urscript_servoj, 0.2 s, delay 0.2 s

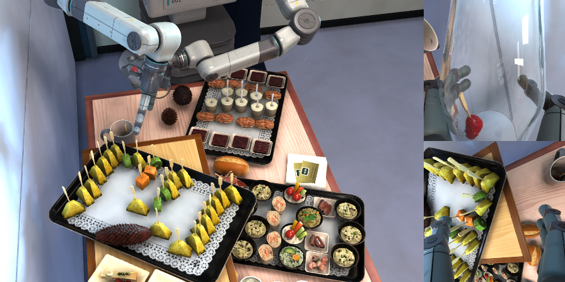R joints 128 41 -114 73 -92 93 53, 673 -342 319, 17 -35 -92, -87 38 -31, 126, tips 0 -75 146, 12 74 147, -12 74 147. L joints 72 14 -93 98 -100 -7 -34, 376 -298 228, 9 -100 1, -27 -2 96, 74, tips 0 46 144, 12 -44 146, -12 -45 146. Torso joints 217. Camera 1721 -517 1354, -64 23 -74, 34 94 1
servoj([2.2281, 0.7107, -1.9870, 1.2677, -1.6031, 1.6212, 0.9244]) # right
rq_move(0) # right
set_thumb([0.000, -0.075, 0.146]) # right
set_index([0.012, 0.074, 0.147]) # right
set_middle([-0.012, 0.074, 0.147]) # right
servoj([1.2516, 0.2408, -1.6308, 1.7139, -1.7476, -0.1140, -0.5856]) # left
rq_move(106) # left
set_thumb([0.000, 0.046, 0.144]) # left
set_index([0.012, -0.044, 0.146]) # left
set_middle([-0.012, -0.045, 0.146]) # left
set_torso([0.217])

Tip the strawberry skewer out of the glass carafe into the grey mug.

servoj([2.2285, 0.7098, -1.9867, 1.2687, -1.6028, 1.6219, 0.9260]) # right
set_index([0.012, 0.073, 0.147]) # right
servoj([1.2958, -0.0339, -1.7980, 1.4752, -1.8562, -0.3520, -0.2242]) # left
rq_move(136) # left
set_thumb([0.000, 0.018, 0.140]) # left
set_index([0.012, -0.019, 0.142]) # left
set_middle([-0.012, -0.019, 0.142]) # left
